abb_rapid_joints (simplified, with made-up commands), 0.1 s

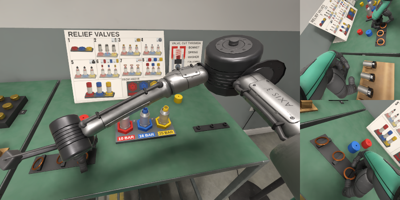R joints 106 18 -109 114 57 -75 99, 426 50 7, -10 -1 -99, 99 8 -10, 22, tips 16 21 107, 16 73 107, 6 44 74, -10 40 66, -22 39 60. L joints 116 75 -101 86 122 -71 -51, 521 361 152, 0 0 -100, -51 86 0, 13, tips 17 -27 107, 17 -67 108, 6 -43 74, -10 -41 66, -22 -40 59. Torso joints 220. Base. Head -22 31. Camera 151 -33 431, 71 -32 -63, -37 -93 6
T_ROB_R: MoveAbsJ [105.7,18.3,-108.5,114.0,57.0,-74.8,99.2], v10, fine, tool0;
T_ROB_R: g_MoveTo 22.5;
T_ROB_R: Set_thumb [16.2,21.0,106.5];
T_ROB_R: Set_index [16.5,73.3,107.3];
T_ROB_R: Set_middle [6.5,43.7,74.4];
T_ROB_R: Set_ring [-10.0,40.4,66.4];
T_ROB_R: Set_little [-21.5,39.0,60.2];
T_ROB_L: MoveAbsJ [115.8,74.7,-100.9,86.4,122.4,-71.5,-51.2], v10, fine, tool0;
T_ROB_L: g_MoveTo 13.1;
T_ROB_L: Set_thumb [17.2,-27.0,106.6];
T_ROB_L: Set_index [17.2,-67.0,107.9];
T_ROB_L: Set_middle [6.3,-43.4,73.8];
T_ROB_L: Set_ring [-9.6,-40.7,65.7];
T_ROB_L: Set_little [-21.7,-39.6,59.2];
Set_torso [219.9];
Set_base [0.0,0.0,0.0];
Set_head [-21.8,30.9];

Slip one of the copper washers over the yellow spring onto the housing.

T_ROB_R: g_MoveTo 19.0;
T_ROB_R: Set_thumb [16.4,22.0,106.5];
T_ROB_R: Set_index [17.5,68.4,107.3];
T_ROB_R: Set_middle [6.5,43.7,74.5];
T_ROB_R: Set_ring [-10.0,40.5,66.4];
T_ROB_R: Set_little [-20.9,38.7,59.8];
T_ROB_L: Set_index [17.0,-66.8,107.9];
T_ROB_L: Set_middle [6.3,-43.6,73.2];
T_ROB_L: Set_ring [-9.6,-40.7,65.2];
T_ROB_L: Set_little [-21.5,-39.6,59.3];
Set_base [0.0,0.1,0.0];
Set_head [-21.7,30.9];
